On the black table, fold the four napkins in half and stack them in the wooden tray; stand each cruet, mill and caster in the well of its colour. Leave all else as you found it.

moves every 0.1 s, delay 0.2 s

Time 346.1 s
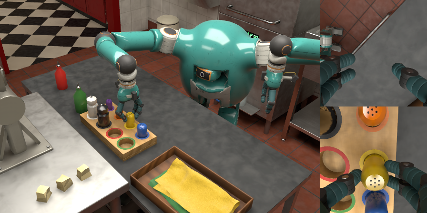C536 R471706524500600501574499567028t500477645i512522647m488522646e441657592 L602682513500600500486500401049t500534645i512467646m488467646e669642540

R500505500t500509497i500493498m500493498
Rt500503499i500498499m500498499
Rt500499500i500501500m500501500
Rt500498500i500502500m500502500
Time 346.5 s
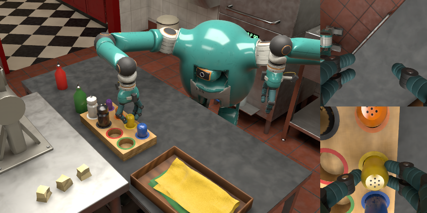C536 R471708524500600501574499567028t500477645i512522647m488522646e441658592 L602682513500600500486500401049t500534645i512467646m488467646e669642540

Rt500497500i500503500m500503500
Rt500496500i500504500m500504500
Rt500491500i500509500m500509500
Rm500507500
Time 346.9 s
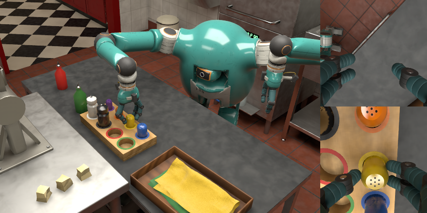C536 R471708524500600501574499567034t500474645i512525647m488525646e441658592 L602682513500600500486500401049t500534645i512467646m488467646e669642540

hold
hold
hold
hold
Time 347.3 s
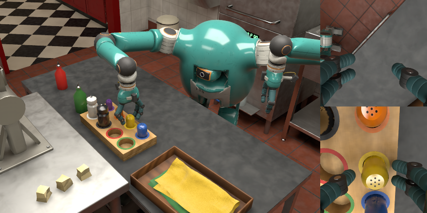C536 R471708524500600501574499567050t500466645i512533647m488532646e441658592 L602682513500600500486500401049t500534645i512467646m488467646e669642540

R500493500m500501500
R500485500t500498500i500501500m500502500
R501476500
R500470501t500497500i500503500m500503501
R499466504
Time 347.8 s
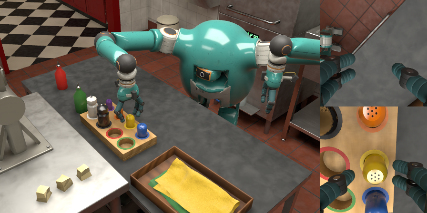C536 R471704524500600501574499567051t500465645i512534647m488533646e441657592 L602682513500600500486500401049t500534645i512467646m488467646e669642540

R499465509t500496500i500504500m500504500
R498468513
R496474515499500500500t500497500i500503500m500503500
R492482516
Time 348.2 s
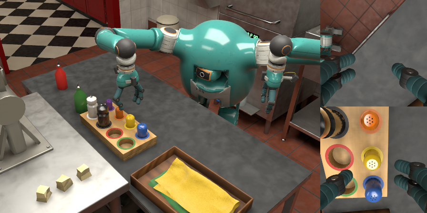C536 R471689527500600501574499567057t500462645i512537647m488537647e442652592 L602682513500600500486500401049t500534645i512467646m488467646e669642540

R488488517t500498500i500503500m500503500
R483490518m500502500
R479491520t500498500i500503500m500502500e492493522
R475492522e491495525
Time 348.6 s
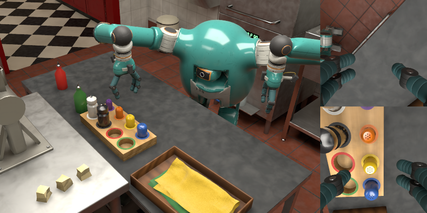C536 R467682534500600499574500567062t500460645i512539647m488539647e440649598 L602682513500600500486500401049t500534645i512467646m488467646e669642540

R473493523t500498500i500502500m500502500
R471495524t500498500
R469495524t500497500i500502500m500503500
R469496523t500498500m500502500
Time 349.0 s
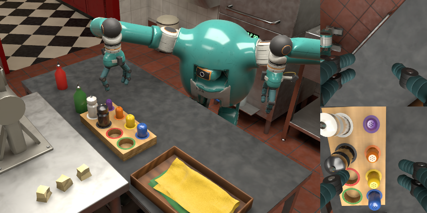C536 R456679543500600499574500567066t500458645i512541647m488541647e436648609 L602682513500600500486500401049t500534645i512467646m488467646e669642541

R469498522t500498500i500502500m500502500
R470499520
R470500518i500502500m500502500
R470500516t500499500
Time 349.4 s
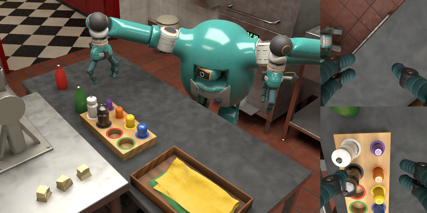C536 R442677553501600499574500567070t500456645i512543647m488543647e433648620 L602682513500600500486500401049t500534645i512467646m488467646e669642541

R469501515t500499500
R468501514
R468502513t500498500i500501500m500501500
R469503511
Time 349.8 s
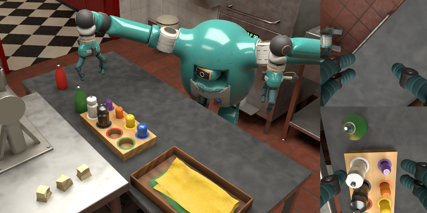C536 R429677560501600500574500567072t500455645i512544647m488544647e432649628 L602682513500600500486500401049t500534645i512467646m488467646e669642541

R471503508t500499500i500501500
R476504502
R483504498
R491503498
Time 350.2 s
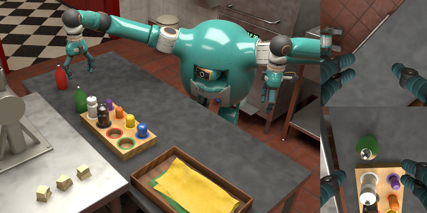C536 R416678564501600500574500567074t500453645i512545647m488545647e431649631 L602682513500600500486500401049t500534645i512467646m488467646e669642541

hold
R500500500
hold
hold
R501504499
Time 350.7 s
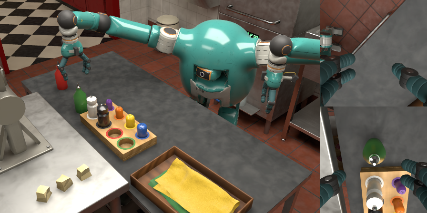C536 R413679563500600500574500567074t500453645i512545647m488545647e431650630 L602682513500600500486500401049t500534645i512467646m488467646e669642541

R501509499t500501500i500499500m500499500
R500515500
R500519500
R500521500t500501500
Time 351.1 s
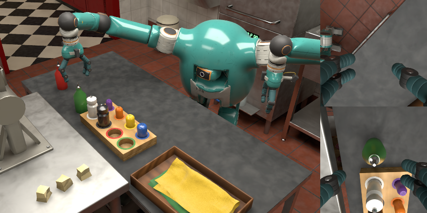C536 R413682563500600500574500567074t500454645i512545647m488545647e431650630 L602682513500600500486500401049t500534645i512467646m488467646e669642541

R500520500
R500520501t500504500i500497500m500497500
R500520500t500501500i500499500m500500499
R500521500t500504500i500497500m500497500
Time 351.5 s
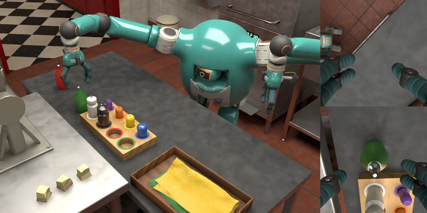C536 R413691563500600500574500567073t500454645i512544647m488544647e431651633 L602682513500600500486500401049t500534645i512467646m488467646e669642541

R500521500t500501500i500499500m500499500
R500520500
R500519500t500501500i500499500m500499500
R500516500t500499500
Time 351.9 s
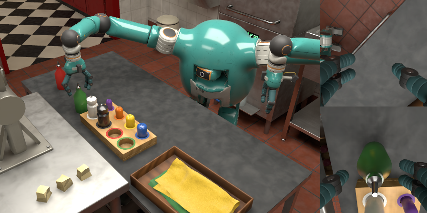C536 R413700563500600500574500567068t500457645i512542647m488542646e430653635 L602682513500600500486500401049t500534645i512467646m488467646e669642541

R500512500t500499500
R500507500t500499500
hold
hold
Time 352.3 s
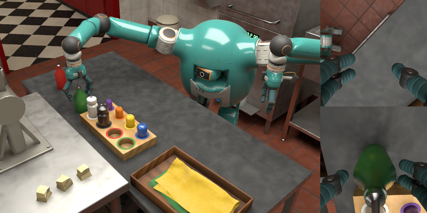C536 R413706563500600500574500567068t500457645i512542647m488542646e430653636 L602682513500600500486500401049t500534645i512467646m488467646e669642541

hold
Rt500503500i500498500m500498500
R499499501t500507500i500495500m500495500
Rt500505500
Rt500505500i500495500m500495500
Rt500505500i500495500m500495500
Rt500505500i500495500m500495500
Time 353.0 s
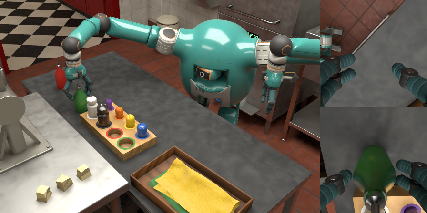C536 R412706563500600500574500567059t500462646i512538647m488538646e430653636 L602682513500600500486500401049t500534645i512467646m488467646e669642541

Rt500505500i500495500m500495500
Rt500501500i500495500m500500501
Rt500504499i500497499m500497499
Rt500512497i500492498m500491498
Rt500521494i500486496m500484496
Rt500523493i500483496m500483496
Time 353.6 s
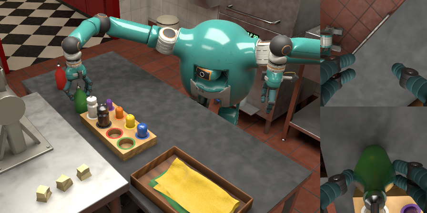C536 R412706563500600500574500567050t500466645i512533646m488534646e430653636 L602682513500600500486500401049t500534645i512467646m488467646e669642541

Rm500482496
Rt500522494
Ri500483496
hold
R500499500
R500493500
R501486500
R501478501
R502472502
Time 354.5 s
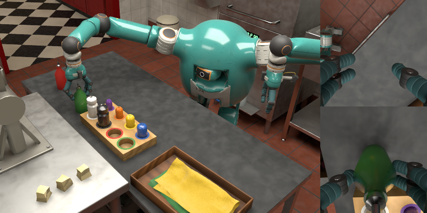C536 R412705563500600500574500567048t500468645i512532646m488533646e430653636 L601682513500600500486500401049t500534645i512467646m488467646e669642541

R506470504
R510471507
R515472510
R520473512
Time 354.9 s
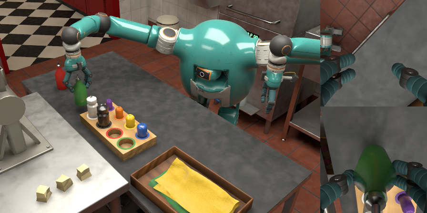C536 R414695564500600500574500567048t500468645i512532646m488533646e431652636 L601682513500600500486500401049t500534645i512467646m488467646e669642541

R522476511
R522480508
R521486501
R518491494
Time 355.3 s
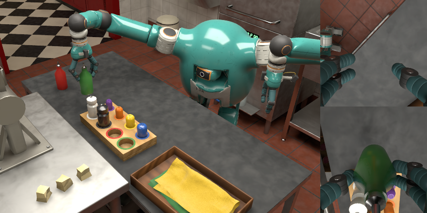C536 R421684569500600500574500567048t500468645i512532646m488533646e431650639 L602682513500600500486500401049t500534645i512467646m488467646e669642541

R519494489e500497488
R522494486e501495486
R525495484e500498483
R527496483e500500479
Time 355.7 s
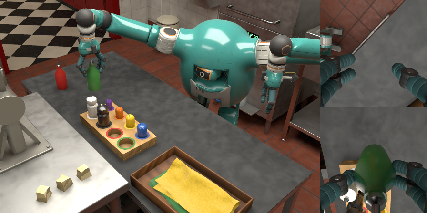C536 R430679567500600500574500567048t500468645i512532646m488533646e431649637 L601682513500600500486500401049t500534645i512467646m488467646e669642541

R527497482e501499478
R528497481e502498477
R527497481
R525498482
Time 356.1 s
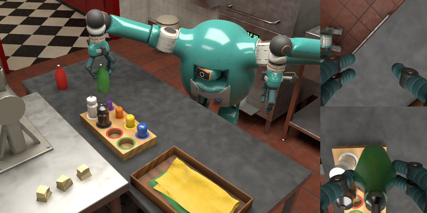C536 R441678560500600500574500567048t500468645i512532646m488533646e432648629 L601682513500600500486500401049t500534645i512467646m488467646e669642541

R524499482
R523499480
R522499478
R521499477
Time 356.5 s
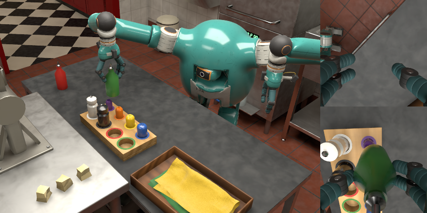C536 R452677552500600500574500567048t500468645i512532646m488533646e433648619 L601682513500600500486500401049t500534645i512467646m488467646e669642541

R520500476e510495473
R518500475e512490476
R516499474e513491475
R515499474e513493477
